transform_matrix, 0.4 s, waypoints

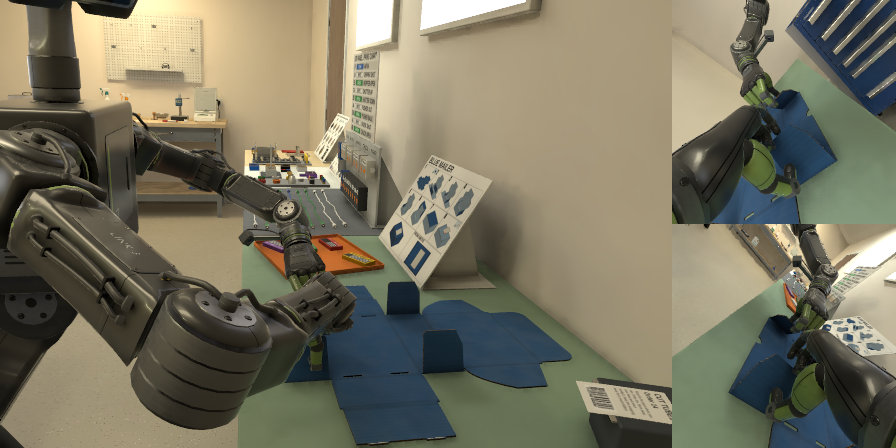R 398 -37 35, 14 31 -94, -4 95 31, 32, tips 19 13 108, 16 77 107, 6 43 74, -10 40 66, -21 39 60. L 402 106 33, 16 -34 -93, 7 94 -34, 31, tips 17 -15 107, 16 -77 108, 6 -43 74, -10 -40 66, -21 -39 60. Base. Camera 273 -841 473, 19 95 -26, 98 -18 4
right matrix: -0.989 -0.043 0.144 0.398 0.004 0.949 0.314 -0.037 -0.150 0.311 -0.938 0.035; gripper: 0.032; thumb: 0.019 0.013 0.108; index: 0.016 0.077 0.107; middle: 0.006 0.043 0.074; ring: -0.010 0.040 0.066; little: -0.021 0.039 0.060
left matrix: -0.985 0.065 0.161 0.402 0.006 0.940 -0.342 0.106 -0.174 -0.336 -0.926 0.033; gripper: 0.031; thumb: 0.017 -0.015 0.107; index: 0.016 -0.077 0.108; middle: 0.006 -0.043 0.074; ring: -0.010 -0.040 0.066; little: -0.021 -0.039 0.060
base: 0.000 0.000 0.000

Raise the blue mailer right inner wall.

right matrix: -0.994 -0.009 0.108 0.446 0.005 0.991 0.132 -0.113 -0.109 0.132 -0.985 0.073; gripper: 0.029; thumb: 0.016 0.016 0.107; little: -0.020 0.039 0.060
left matrix: -0.995 -0.007 0.096 0.469 -0.016 0.996 -0.092 0.102 -0.095 -0.094 -0.991 0.072; gripper: 0.028; thumb: 0.016 -0.016 0.106
